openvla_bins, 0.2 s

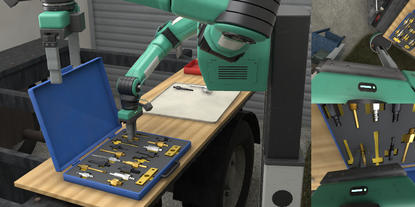R -93 128 1832, 4 93 36, -46 34 -82, 15. L -183 -73 956, 4 93 37, 15 -37 92, 110. Base. Camera 827, -4 -93 -37

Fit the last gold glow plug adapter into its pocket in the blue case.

129 129 129 130 128 129 69 128 128 128 128 128 128 255 128 128 128
